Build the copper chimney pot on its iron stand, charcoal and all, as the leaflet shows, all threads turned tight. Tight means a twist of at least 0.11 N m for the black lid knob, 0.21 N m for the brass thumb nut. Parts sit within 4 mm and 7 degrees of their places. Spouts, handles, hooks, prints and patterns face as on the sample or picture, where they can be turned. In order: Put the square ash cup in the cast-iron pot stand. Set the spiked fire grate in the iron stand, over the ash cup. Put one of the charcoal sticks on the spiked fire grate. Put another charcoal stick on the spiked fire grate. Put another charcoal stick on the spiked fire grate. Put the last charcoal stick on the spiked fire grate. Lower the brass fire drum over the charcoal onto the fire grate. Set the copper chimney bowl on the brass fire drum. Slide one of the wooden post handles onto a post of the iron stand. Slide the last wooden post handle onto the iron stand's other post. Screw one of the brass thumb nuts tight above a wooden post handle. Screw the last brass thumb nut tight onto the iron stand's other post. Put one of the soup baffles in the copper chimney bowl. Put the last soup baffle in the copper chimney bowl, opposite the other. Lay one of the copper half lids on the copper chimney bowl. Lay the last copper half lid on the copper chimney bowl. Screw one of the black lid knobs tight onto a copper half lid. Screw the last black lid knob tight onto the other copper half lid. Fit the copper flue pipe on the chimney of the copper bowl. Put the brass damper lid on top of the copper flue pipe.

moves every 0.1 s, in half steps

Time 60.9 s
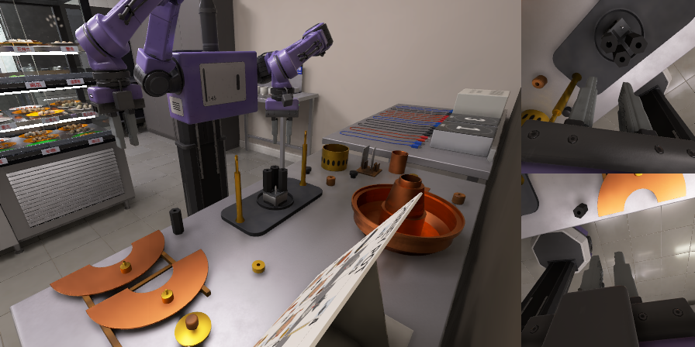C525 R421551398500600499430500429018e439457470 L517566450500600499401500510030e552493522

L584434587502474500500
L586448591502474500500
L592464595502474502500
L594482599502472502500
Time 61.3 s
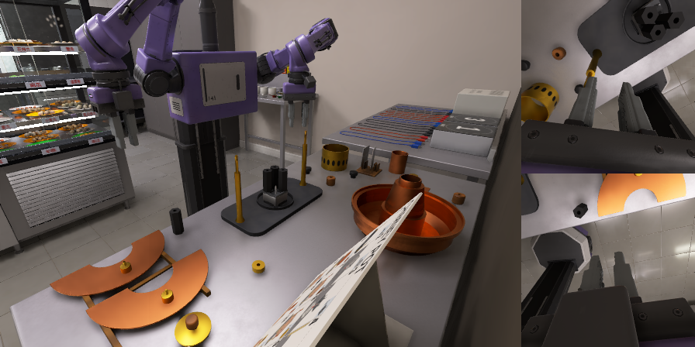C525 R421551398500600499430500429018e439457470 L531558464500600499400500496030e561488539

L595496601502472500500
L595510601502472500500
L594518599502472500500
L594526599502472500500
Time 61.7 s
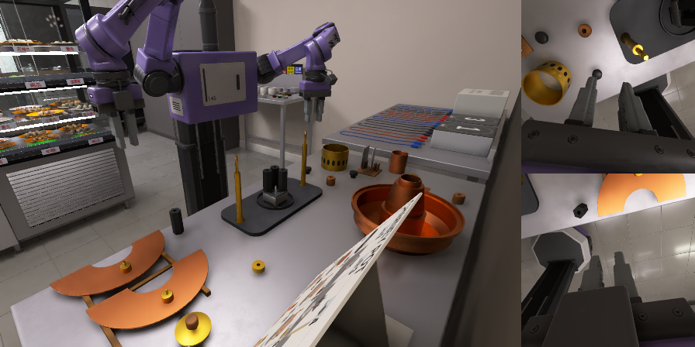C525 R421551398500600499430500429018e439457470 L546559480500600499402500480030e568490558

L592528597502472500500
L584528587502474500500
L568524571502480500500
L546518548502486500500
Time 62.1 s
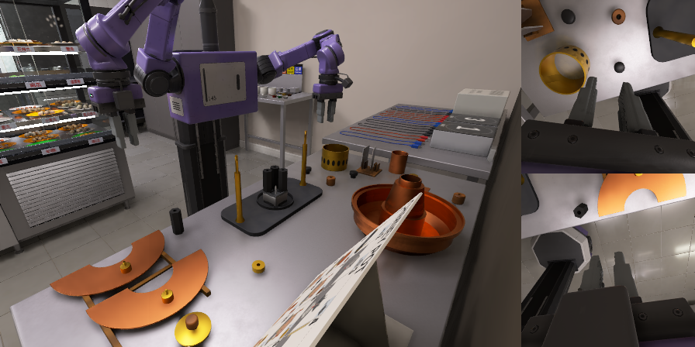C525 R421551398500600499430500429018e439457470 L559563493500600499406499467030e571495575

L524510528
hold
hold
L502500500
hold
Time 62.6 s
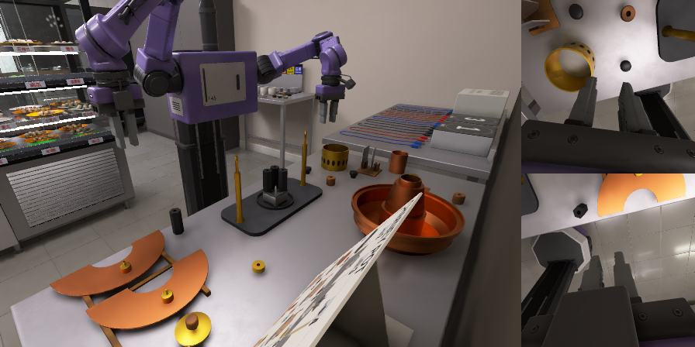C525 R421551398500600499430500429018e439457470 L561564495500600500406500465030e571496578

hold
Re516508501
Re532518499
Re538520501
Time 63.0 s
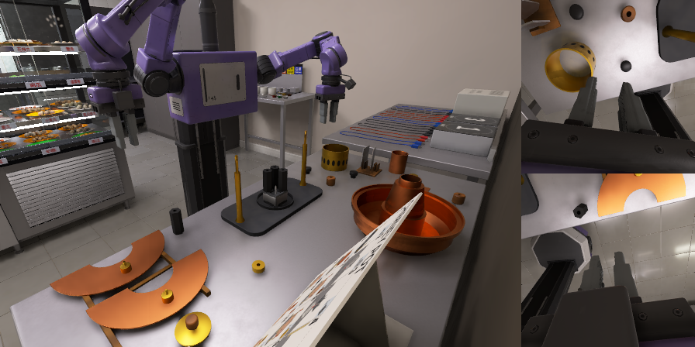C525 R421551398500600499430500429018e440458470 L561564495500600500406500465030e571496578

hold
hold
hold
hold
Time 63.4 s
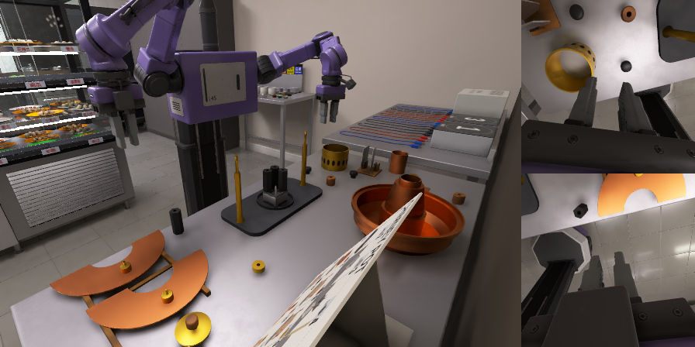C525 R421551398500600499430500429018e444460471 L561564495500600500406500465030e571496578

R502506500500492500528
R504510500500482500500
R508518501500470500500
R512524503500460500500
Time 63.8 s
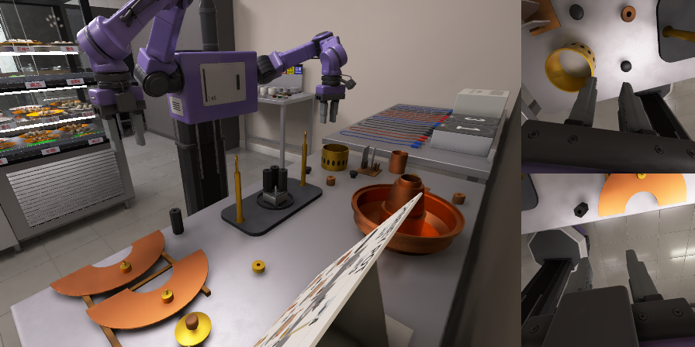C525 R422552398500600499436500423046e443460470 L561564495500600500406500465030e571496578

R514528503500454500500e497502492
R514530503500452500500
R514530501500452500500
R514530501500450500500
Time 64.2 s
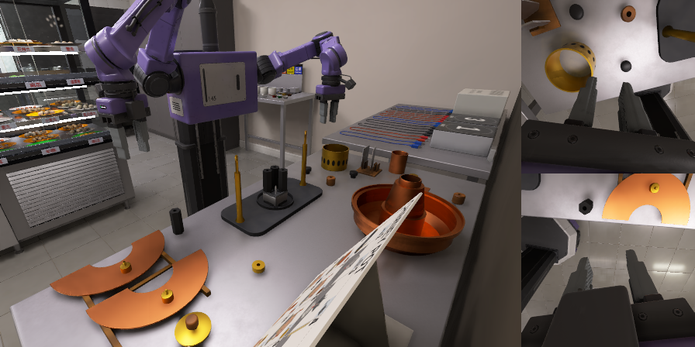C525 R424557398500600500458500409046e442460469 L561564495500600500406500465030e571496578

R514530501500450500500
R514532503500450500500
R514532503500452500500e495500486
R514530503500452500500e497502486
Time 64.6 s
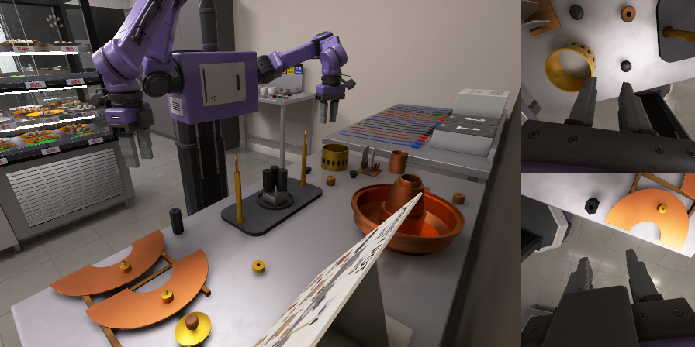C525 R426562398500600500485500401046e440459466 L561564495500600500406500465030e571496578

R514530503500452500500
R514530503500450500500
R514530501500450500500
R514530501500450500500
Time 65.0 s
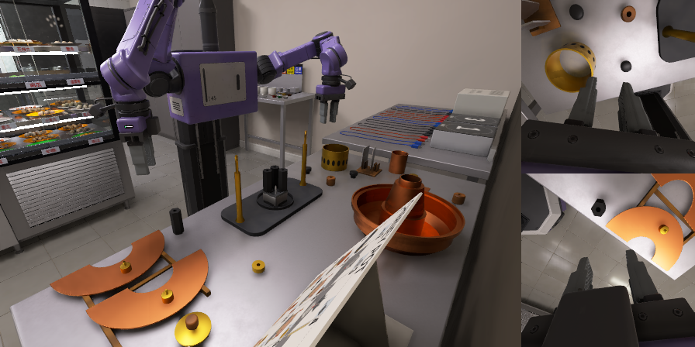C525 R429567399500600500512500401046e439460463 L561564495500600500406500465030e571496578

R514530501500452500500
R514530503498452500500
R514530503498452500500e493504483
R514530503500450500500e493506483
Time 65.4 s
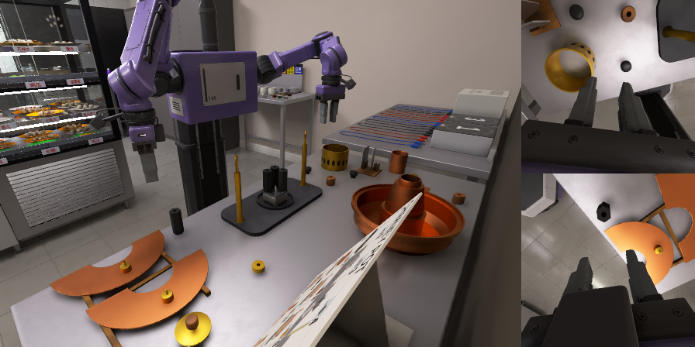C525 R431572399500600500539500408046e437460460 L561564495500600500406500465030e571496578

R514530503500450500500e492506479
R514530501500450500500e490506477
R514530501500450500500e490506477
R514532503500452500500
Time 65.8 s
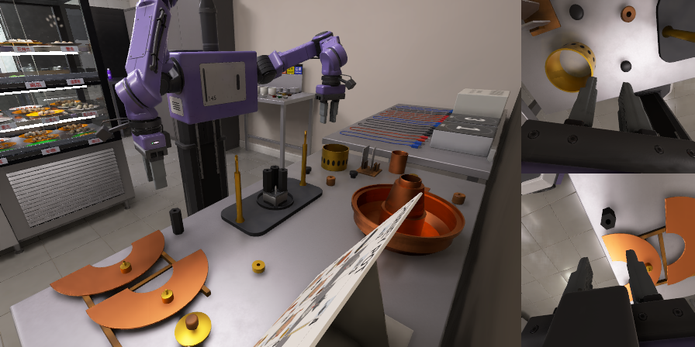C525 R434577399500600500563500423046e436461457 L561564495500600500406500465030e571496578

R516530503500452500500
R516530503500452500500
R514530501500450500500
R514530501500450500500
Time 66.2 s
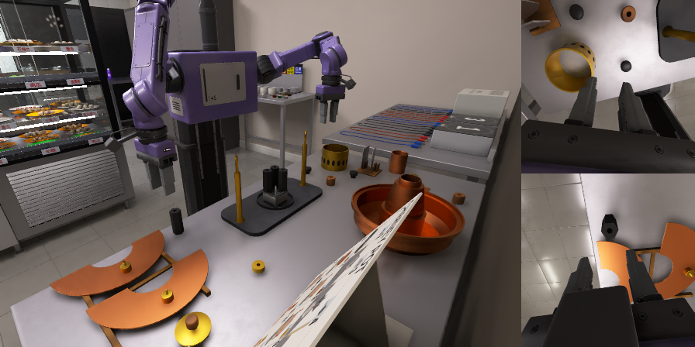C525 R436582400500600500582500443046e434463453 L561564495500600500406500465030e571496578

R514530501500450500500
R514530501500454498500
R512526503500460498500
R508520503500470500500e499508488
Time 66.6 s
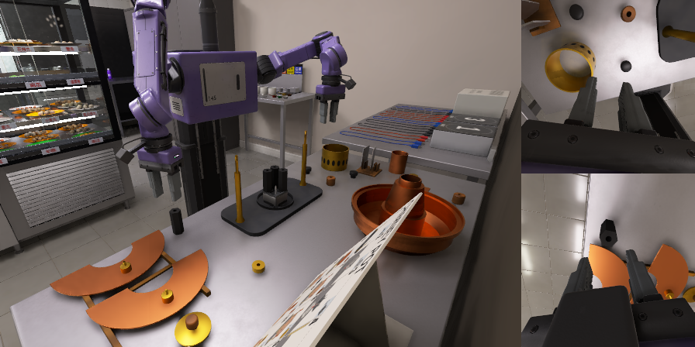C525 R438587400500600500594500466046e431464449 L561564495500600500406500465030e571496578

R504510502500480500500e504506496
Re504504500
hold
R500500500
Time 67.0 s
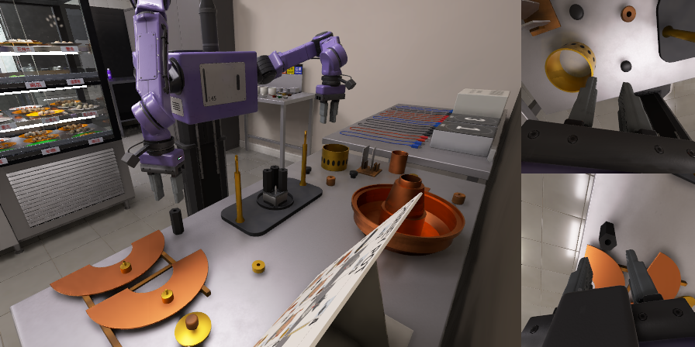C525 R439589400500600500597500475046e432465448 L561564495500600500406500465030e571496578

hold
hold
R502518500
R502534500498498500500
R502550500
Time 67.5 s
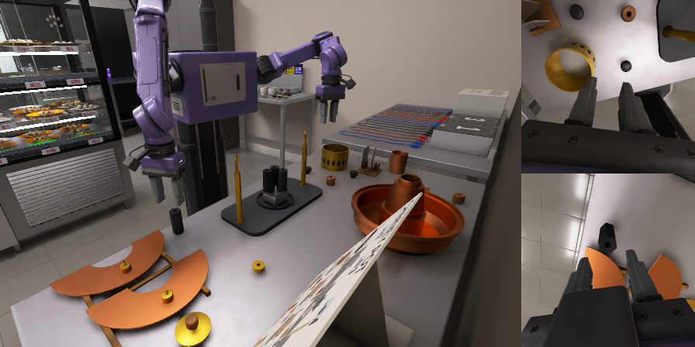C525 R439592400500600500597500475046e432466447 L561564495500600500406500465030e571496578

R502554498
R500554500
R500548500e495528464
R500536500e492522471
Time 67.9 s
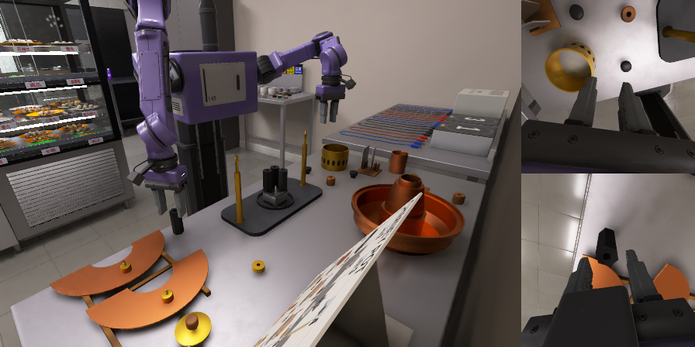C525 R439600400500600500597500476046e433471441 L561564495500600500406500465030e571496578

R500526500
R500514500500500500500
R500506500
hold
hold
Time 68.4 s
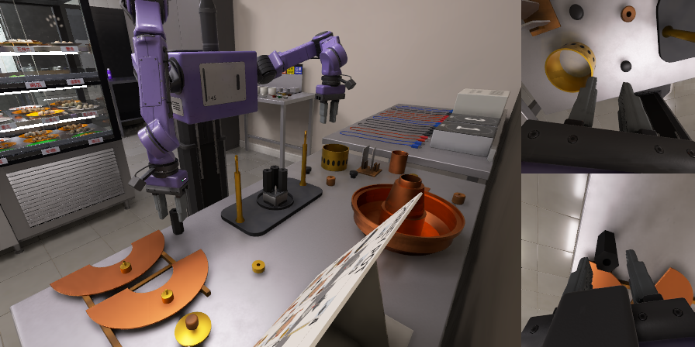C525 R439603400500600500597500476046e432473438 L561564495500600500406500465030e571496578

R500500500500500500460
R500500500500500500460
R500500500500500500460
R500500500500500500490
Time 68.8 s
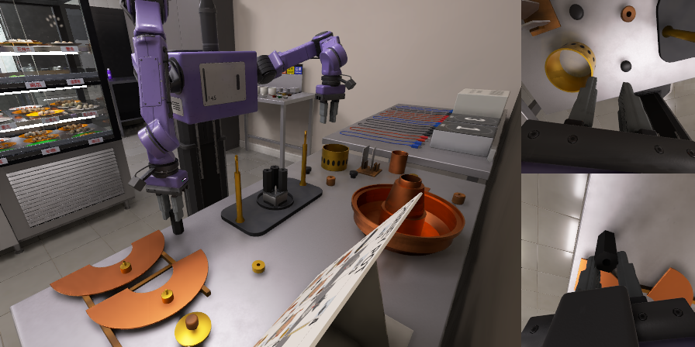C525 R439603400500600500597500476025e432473438 L561564495500600500406500465030e571496578

R502486504500500500490
R505460512500500500490
R519438533
R536428565
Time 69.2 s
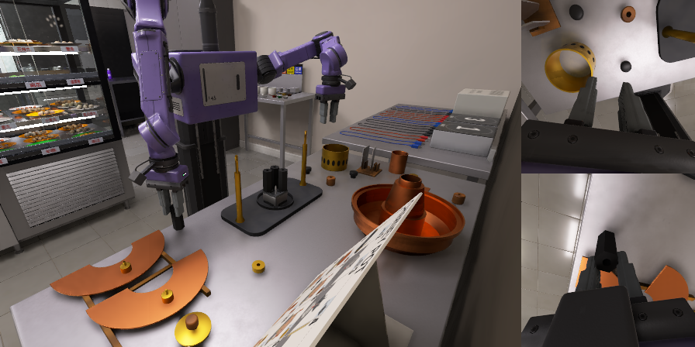C525 R440598401500600500597500476025e432470442 L561564495500600500406500465030e571496578

R552432592
R565438605e529448604
R577442600e533458606
R592442589e535468605
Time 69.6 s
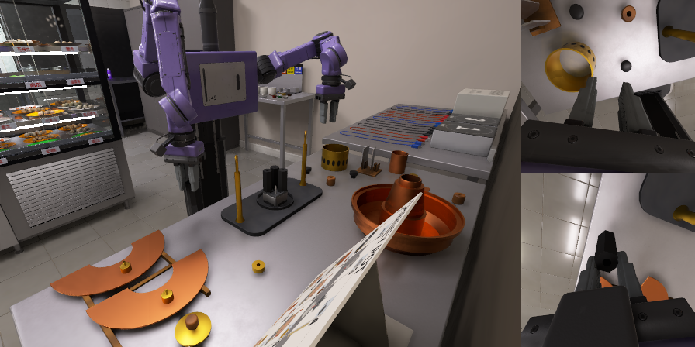C525 R450587416500600499597500476025e436461458 L561564495500600500406500465030e571496578

R604442570e534480596
R616442549
R625442532e520496549
R632442521e507500517
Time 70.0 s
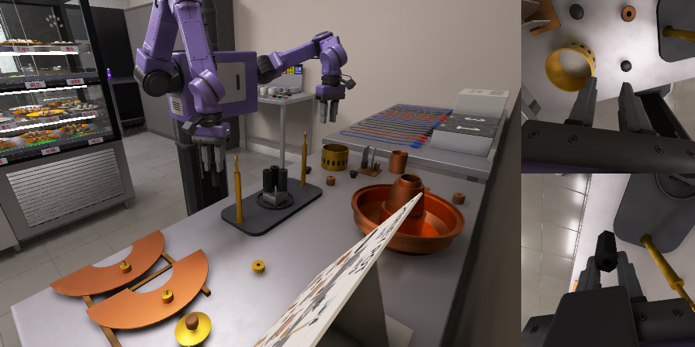C525 R467578426499600499597501476025e441458472 L561564495500600500406500465030e571496578

R634442515e499502492
R635446511e504508476
R637456511e515518469
R639468511e531530465
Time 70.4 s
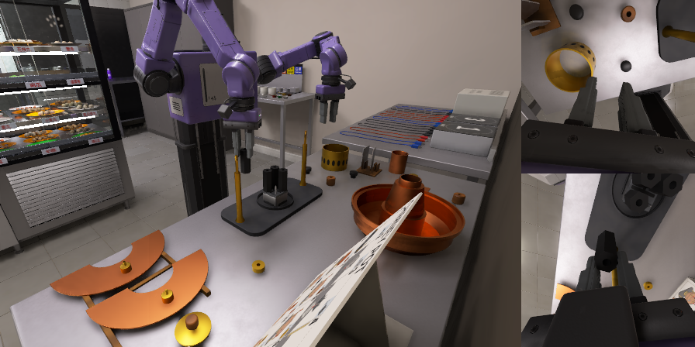C525 R489569428499600500597501476025e443459470 L561564495500600500406500465030e571496578

R625490512e539538461
R599516510e543540464
R565528507
R534524503
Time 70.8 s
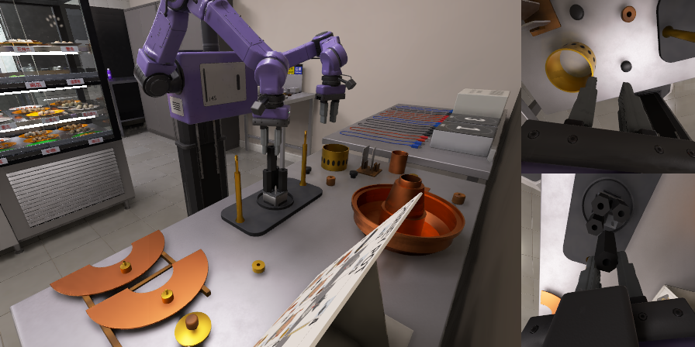C525 R507570429499600500597501476025e449465464 L561564495500600500406500465030e571496578

hold
hold
hold
hold
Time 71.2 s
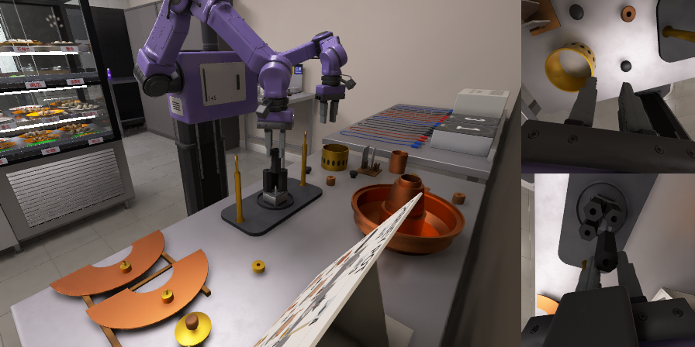C525 R509571429500600500597500476025e450467464 L561564495500600500406500465030e571496578

R498520498
R498538496
R498552496
R500552496500502500500
